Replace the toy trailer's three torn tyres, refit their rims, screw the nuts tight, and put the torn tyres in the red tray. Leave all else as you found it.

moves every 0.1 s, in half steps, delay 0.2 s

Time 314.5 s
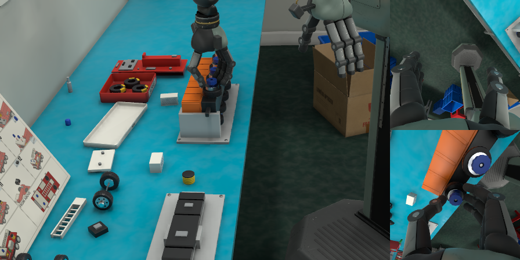C529 R500667608500600500578500563034t500474645i523524647m500525647r477524646e502557674 L561626539501600500451500587126t500576645i523426647m500426647r477426647e632542518

R504498500500390500500e499504498
R504498503500390500500
R503498501500390500500e497504499
R504498503500392500500
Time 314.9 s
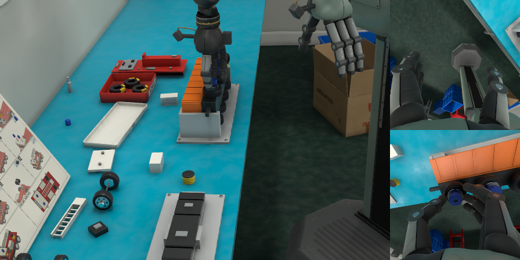C529 R500667608501600500506500600034t500474645i523524647m500525647r477524646e503556674 L561626539501600500451500587126t500576645i523426647m500426647r477426647e632542518

R502500504500392500500e499502498
R502498504501390502500e501500497
R502500504501392502500
R504498503500390500500t500502500i500498500m500497500r500499500
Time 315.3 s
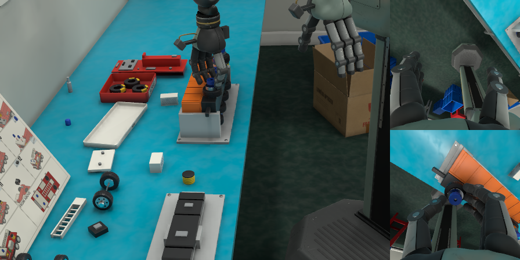C529 R500667608501600500431500572034t500474645i523524647m500525647r477524646e503557674 L561626539501600500451500587126t500576645i523426647m500426647r477426647e632542518

R502498504500392500500t500505500i500495500m500494500r500495500
R502498504500398500500
R502498504500436500500t500505500i500495500m500494500r500495500
R501498502t500505500i500496500m500499499r500495500
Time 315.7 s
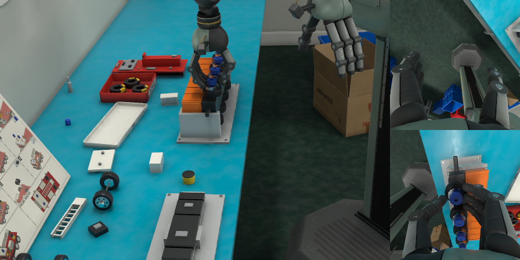C529 R501667609500600500400500499028t500476645i523522647m500522647r477522646e505553672 L561625539501600500451500587126t500576645i523426647m500426647r477426647e632542518

Rt500503499i500499500m500497499r500499500
R503500501500500500500t500507497i500498499m500494498r500498499
R503498501500508500500t500511495i500496498m500491497r500497498
R501498502500546500500
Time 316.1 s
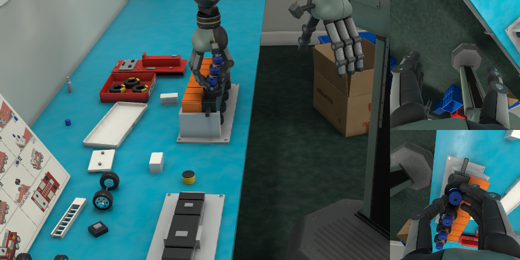C529 R501667609500600500402500480024t500480645i523518647m500521647r477518646e506553672 L561625539501600500451500587126t500576645i523426647m500426647r477426647e632542518

R500498500498586501500t500511497i500495499m500489497r500496499e488514503
R500498500498604501500t500510497
R500498500500610500500
R498498501499612498500m500488497r500498500
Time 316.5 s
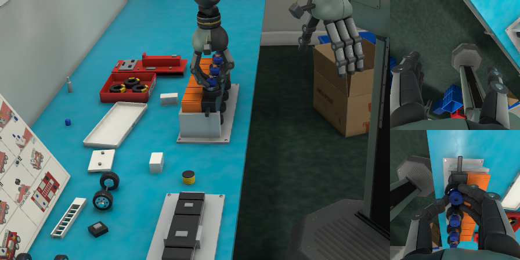C529 R501667608500600500403500522022t500482644i523513645m500522647r477514645e504555673 L561625539501600500451500587126t500576645i523426647m500426647r477426647e632542518

R498498501499610498500t500510496i500499500m500487497
R499498503500610500500e490520503
R499500503500610500500
R499500503498610501500t500510497m500490497
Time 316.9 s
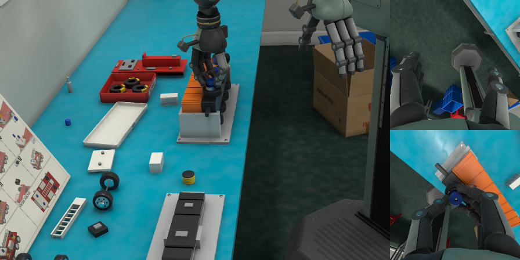C529 R501667608501600500451500587022t500482644i523512645m500521647r477512645e501560675 L561626539501600500451500587126t500576645i523426647m500426647r477426647e632542518

R499500503498610501500t500509497i500501500r500501500e489520505
R499500503499610498500t500508497
R499500503499608498500t500507498m500491498r500502501
R500500504500610500500
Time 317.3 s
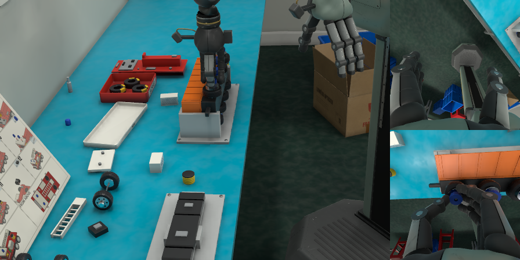C529 R500667608500600500531500595022t500482645i523512645m500521647r477512645e498565676 L561625539501600500451500587126t500576645i523426647m500426647r477426647e632542518

R500500504498610501500e495516503
R500500504498610501500i500501500
R502500504500608500500t500507498e496508502
R503500505499610498500t500506498i500501501e501498497
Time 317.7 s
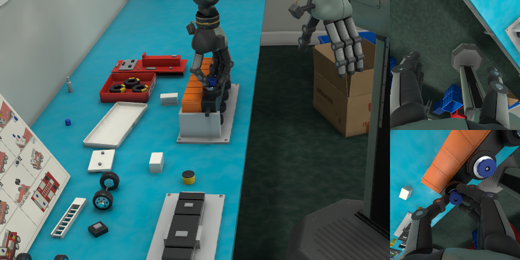C529 R500667608500600500591500542022t500481645i523512645m500521647r477514645e497569678 L561626539501600500451500587126t500576645i523426647m500426647r477426647e632542518

R503500505500610500500i500501501m500492498r500501500
R503500505498610501500e500500500
R503500505498610501500t500505498i500501500e504494498
R503500505500612500500
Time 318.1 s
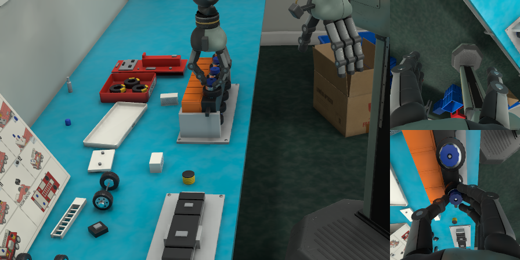C529 R500667609500600500592500462022t500481645i523514646m500521647r477514645e497569678 L561626539501600500451500587126t500576645i523426647m500426647r477426647e632542518

R504500503499612498500e500502496
R504502503499608498500t500506498e502494495
R504500503500608500500t500507498i500499500m500491498
R504500503500610500500r500499500e500504496
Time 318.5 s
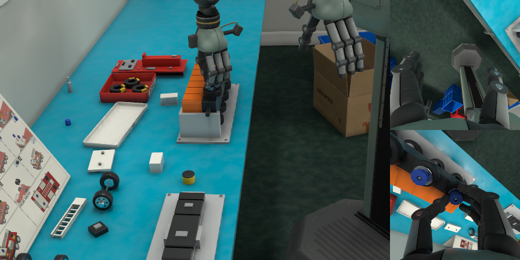C529 R500667609500600500533500406023t500481645i523514646m500521647r477515645e497568678 L561625539501600500451500587126t500576645i523426647m500426647r477426647e632542518

R503500501500612500500t500508498e502496495
R503500501500610500500i500499500
R503500501500602500500t500506498m500493498e495514498
R503500501500564500500t500502499m500498499
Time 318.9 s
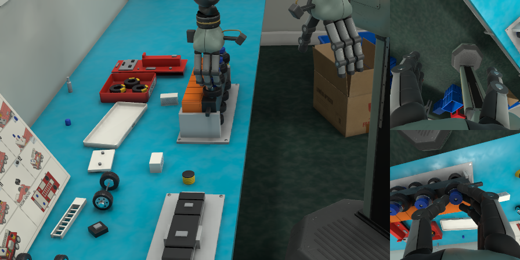C529 R500667609500600501453500412022t500481645i523514646m500521648r477514645e496569678 L561625539501600500451500587126t500576645i523426647m500426647r477426647e632542518

R502500499500516500500t500499500i500501500m500501500r500501500
R500500500500462500500i500502500
R501500502500418500500t500499500m500501500r500502500e505486497
R501500502500398500500t500499500i500502500m500501500r500502500
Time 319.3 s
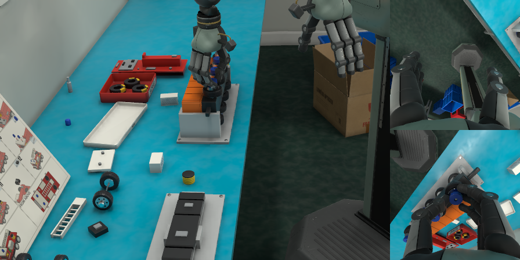C529 R500667609500600501427500432024t500480645i523513646m500522647r477514645e496570678 L561625539501600500451500587126t500576645i523426647m500426647r477426647e632542518

R499498503500396500500t500497500i500504500m500503500r500504500
R499498503500396500500t500493499i500508500m500506499r500507500e508482494
R499498503501398502500i500508501m500504500r500507501
R501498502501398502500t500496500m500501500r500506501
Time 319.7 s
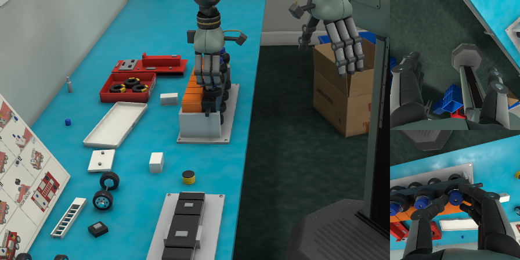C529 R500667609500600500493500400029t500478645i523517646m500524648r477517645e498566677 L561625539501600500451500587126t500576645i523426647m500426647r477426647e632542518

R501498502500396500500t500499500m500498500e510482493
R501498502500396500500i500502500
R500498500500396500500m500498499
R500498500500396500500i500501500r500501500e511480490
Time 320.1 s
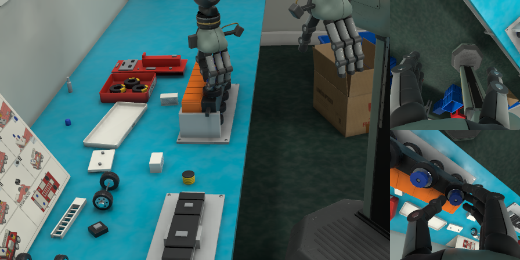C529 R500667609500600500565500424035t500473645i523523646m500526647r477523646e500562676 L561626539501600500451500587126t500576645i523426647m500426647r477426647e632542518

R500498500500398500500
R502498499500398500500
R503498501501398502500e502498495
R501498502501396502500
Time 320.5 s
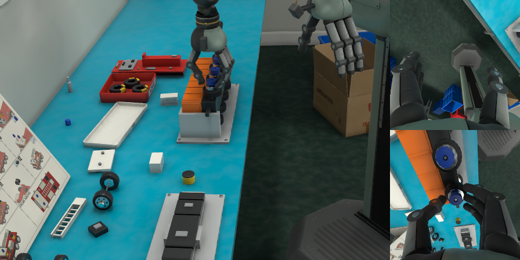C529 R500667608500600500600500491033t500474645i523524646m500525646r477524646e502558674 L561625539501600500451500587126t500576645i523426647m500426647r477426647e632542518

R501500502500396500500
R500498500500398500500e497504499
R504498500500396500500
R503500501500398500500e499502498
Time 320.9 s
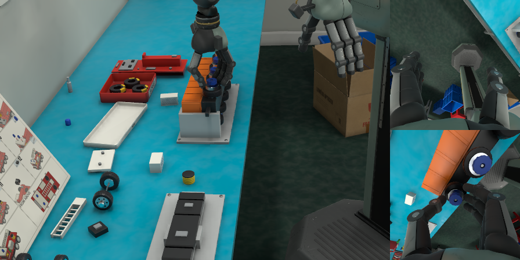C529 R500667608500600500577500564033t500474645i523524646m500525646r477524646e502557674 L561625539501600500451500587126t500576645i523426647m500426647r477426647e632542518

R503498501500396500500e499502498
R503498501500398500500
R504498503500398500500e499502498
R504498503501398502500
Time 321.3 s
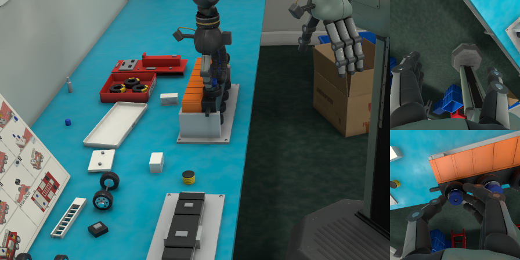C529 R500667608501600500510500600033t500474645i523524646m500525646r477524646e503557674 L561625539501600500451500587126t500576645i523426647m500426647r477426647e632542518

R504500503500396500500e501498497
R504498503500398500500e496506500
R502498504500398500500
R502498504500396500500
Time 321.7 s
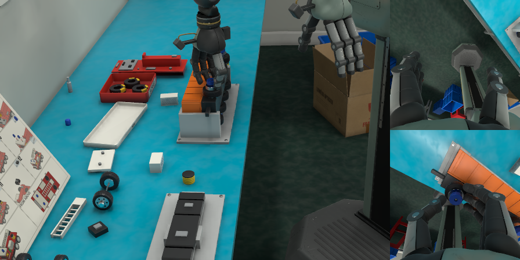C529 R501667608501600500437500578033t500474645i523524646m500525646r477524646e503557674 L561625539501600500451500587126t500576645i523426647m500426647r477426647e632542518

R502498504500402500500
R501498502500438500500
R501498502
hold
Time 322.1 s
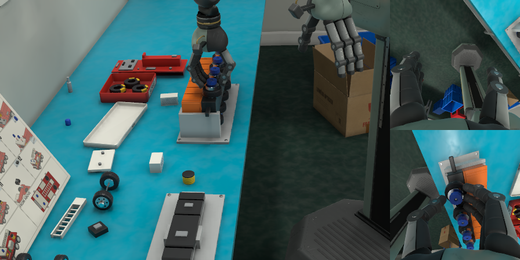C529 R501667609501600501401501517033t500474645i523524646m500525646r477524646e504554673 L561625539501600500451500587126t500576645i523426647m500426647r477426647e632542518

R501500502498500501500
hold
hold
R502496508
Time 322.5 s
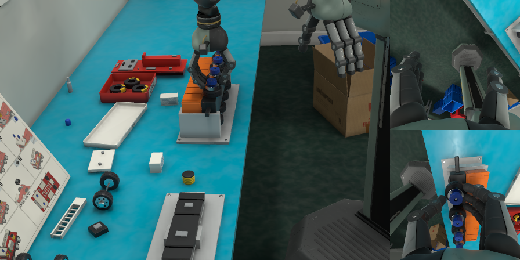C529 R501667608500600500401500513033t500474645i523524646m500525646r477524646e504554673 L561625539501600500451500587126t500576645i523426647m500426647r477426647e632542518

R504494513t500502500i500499500m500499500r500499500
R503496512t500505500i500495500m500495500r500495500
Rt500508500i500492500m500492500r500492500
Rt500502500i500497500m500497500r500497500
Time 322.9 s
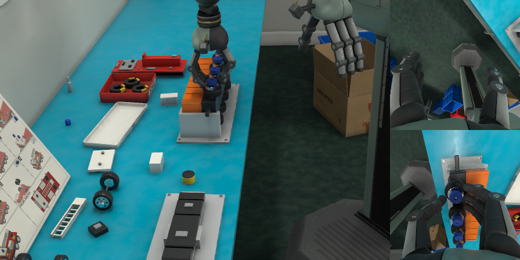C529 R501666610500600500401500513032t500474645i523524646m500524646r477524646e504554675 L561625539501600500451500587126t500576645i523426647m500426647r477426647e632542518

R501498502500506500500t500508497i500497499m500496499r500497499
R503498501500528500500t500519491i500492496m500490496r500492496
R504500500500554500500t500531483i500485494m500483493r500485494
R504498498500566500500t500524488i500489496m500485494r500489496
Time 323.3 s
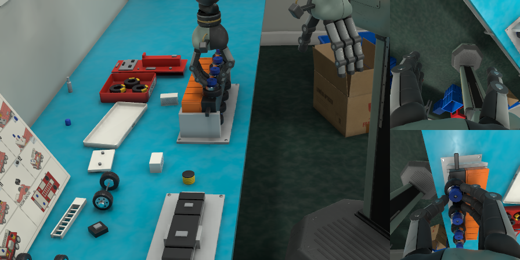C529 R501666610500600500402500518022t500481644i523518646m500521647r477518646e504554675 L561625539501600500451500587126t500576645i523426647m500426647r477426647e632542518

R503496496500570500500t500519491i500493498r500495499
R501498497500570500500t500521489i500490497m500481493r500498500e495510498
R501498497500568500500t500524486i500488495m500479492r500497499
R499496498498568501500t500525485i500487495m500478492r500496498
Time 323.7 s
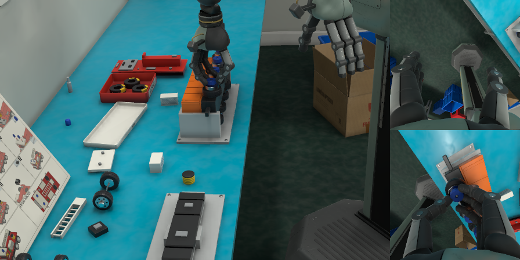C529 R502666609500600501422500562018t500486642i523515644m500521646r477507642e502557675 L561625539501600500451500587126t500576645i523426647m500426647r477426647e632542518

R499498498497570499500t500528484i500484494m500474491r500493498
R500498500499570498500i500483494m500474490
R500498500500568500500
R498498501498568501500
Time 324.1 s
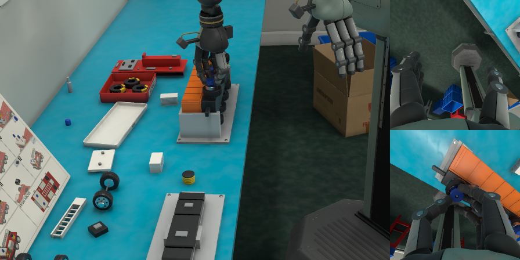C529 R502666608500600500463500593017t500486642i523514644m500521646r477502640e501561675 L561625539501600500451500587126t500576645i523426647m500426647r477426647e632542518

R498496501497570499500t500526486i500485495m500476491r500501501e495510503
R498496501499570498500t500524487i500486494r500503501
R498498501500568500500t500524488i500487495m500477492
R498498501498568501500t500523488i500488495m500478492r500503501
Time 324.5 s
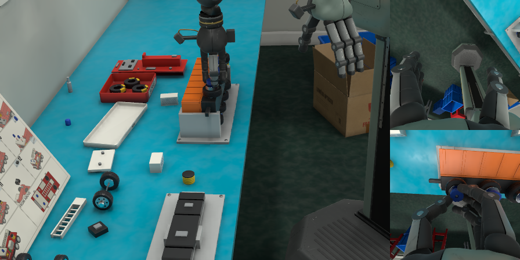C529 R502666607500600500514500599017t500486642i523514645m500521646r477500640e499563675 L561625539501600500451500587126t500576645i523426647m500426647r477426647e632542518

R498498501498568501500t500522489m500479492
R498498501499570498500i500489495
R496498502499568498500t500519491i500490496m500481493r500503501e496510502
R497498504498568501500r500502501
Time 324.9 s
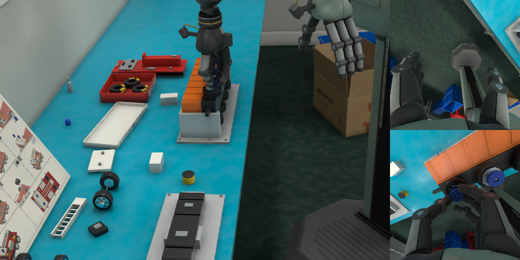C529 R501666607500600500561500579018t500486643i523514645m500521646r477503641e498566675 L561625539501600500451500587126t500576645i523426647m500426647r477426647e632542518

R499498503498568501500r500502501
R499498503500568500500
R497498504500568500500t500521490i500489496m500480493r500499500
R497498504500570500500e500498500
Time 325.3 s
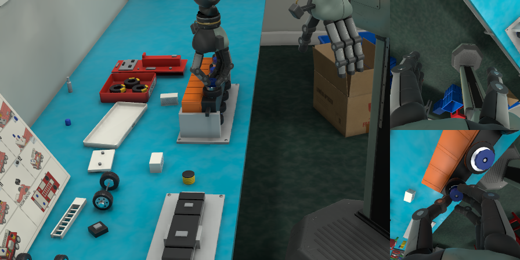C529 R500666607500600500592500539018t500485643i523514645m500521646r477505642e497569676 L561625539501600500451500587126t500576645i523426647m500426647r477426647e632542518

R498498505498568501500e505486497
R498498505498568501500
R500498504500570500500t500519491i500490496r500501500
R498498505500570500500e498504501
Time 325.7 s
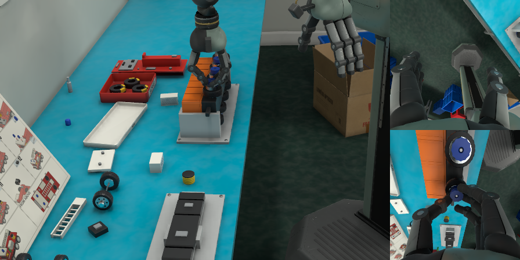C529 R499666607500600500599500488018t500486643i523514645m500521647r477504642e497568676 L561625539501600500451500587126t500576645i523426647m500426647r477426647e632542518

R498498505498570501500e504490500
R500498504498570501500t500518492m500481493r500501500
R500498504500568500500e498504501
R501498506499570498500
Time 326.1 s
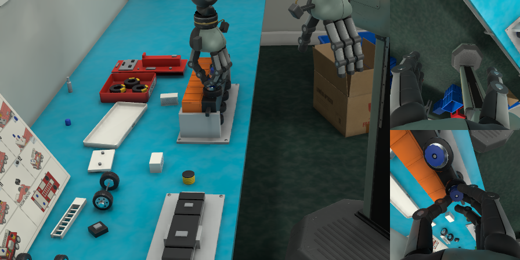C529 R499666608499600500580500440018t500486643i523514645m500521647r477505642e497568677 L561626539501600500451500587126t500576645i523426647m500426647r477426647e632542518

R501498506500564500500e500500500
R502498504500540500500e505488496
hold
Rt500517492i500491496r500501500
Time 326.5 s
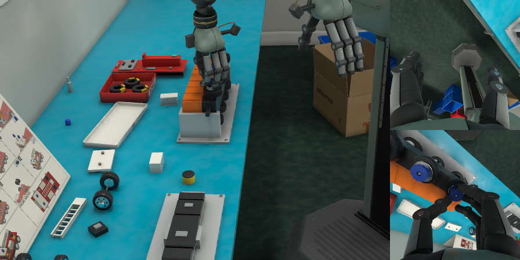C529 R498666609500600500544500410018t500486643i523513645m500521647r477505642e497568677 L561625540501600500451500587126t500576645i523426647m500426647r477426647e632542518

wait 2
Rt500509496i500496498m500491497
Rt500501500i500500501m500499500r500499500
Rt500499500i500501500m500501500r500501500
hold
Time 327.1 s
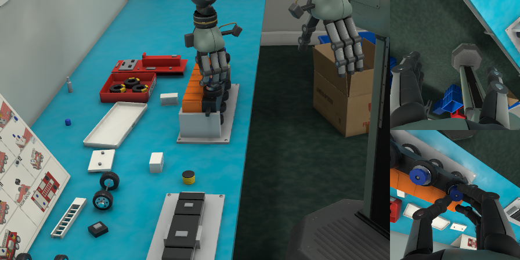C529 R498666609500600500542500409019t500485644i523514645m500521647r477506642e497567677 L561625539501600500451500587126t500576645i523426647m500426647r477426647e632542518

Rt500500499i500501499m500501499
R501496502t500500499i500502500m500501500r500502500
R501484502t500496499i500506500m500505500r500506501e505488497
R503470501t500490500i500512501m500507500r500515503
R504450503t500488501i500513501m500507500r500517504
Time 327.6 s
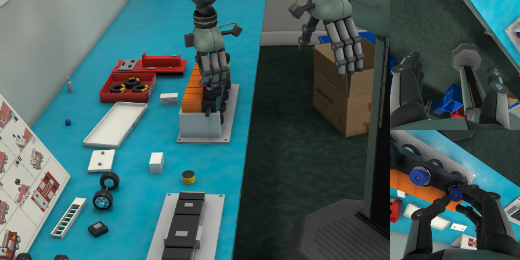C529 R498666609500600500542500409024t500482644i523516645m500523647r477507642e498566678 L561626539501600500451500587126t500576645i523426647m500426647r477426647e632542518

R505434502t500496501i500503501m500499500r500509503
R513426500t500496501i500502501m500501500r500507502e529444504
R526424499t500495501i500504501m500504500r500508501e536436501
R539426497t500491501i500508501m500508500r500511501e535444499
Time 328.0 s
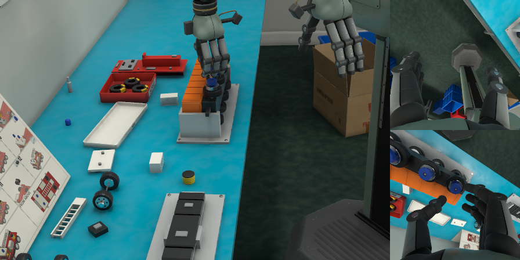C529 R499654608500600500541500409037t500473644i523526646m500528647r477522646e501558679 L561625539501600500451500587126t500576645i523426647m500426647r477426647e632542518

R545434496t500489500i500511500m500511500r500512500e536446496
R540446496t500488500i500512500m500512500r500512500e531456496
R530458499t500489500i500511500m500511500r500511500e521472497
R521472501t500492500m500506500
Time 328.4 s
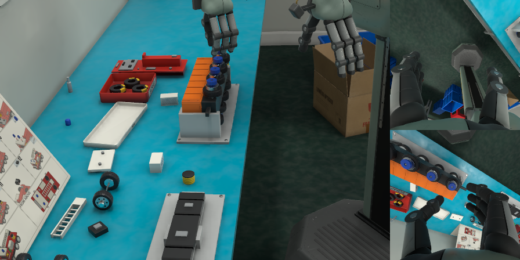C529 R507639607500600500541500409054t500465645i523534647m500536647r477534647e509546680 L561625539501600500451500587126t500576645i523426647m500426647r477426647e632542518

R512482501m500502500
R507492501m500499500
hold
hold
